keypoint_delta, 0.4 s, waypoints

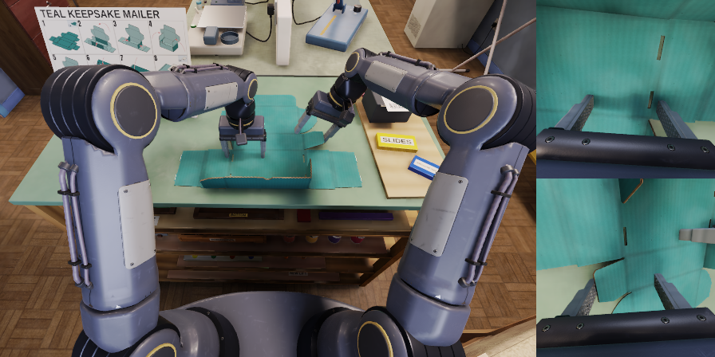R 125 535 540, -41 91 0, -91 -41 0, 80. L -66 562 490, 0 100 0, -100 0 1, 91. Base. Head 0 54. Camera 577, 0 81 58, 100 0 0

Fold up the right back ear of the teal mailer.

R461467500496499500504503499 L501507500494499500503500500 B500500500
